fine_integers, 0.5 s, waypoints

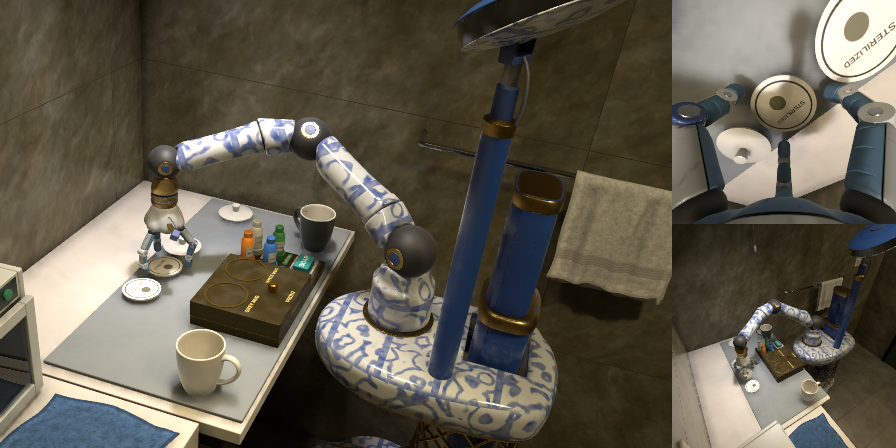R 627 23 865, 1 1 -100, 97 23 1, 97, tips 0 -57 147, 49 28 147, -49 28 146. Base. Camera -69 1313 1798, 19 -85 -48, -95 -28 11
62695,2336,86549,19467,24633,127,9695,0,-5664,14665,4894,2836,14655,-4860,2827,14644,0,0,0

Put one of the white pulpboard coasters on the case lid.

62658,2304,84881,19466,24637,126,9252,0,-5458,14666,4733,2728,14656,-4698,2762,14644,-7,3,0
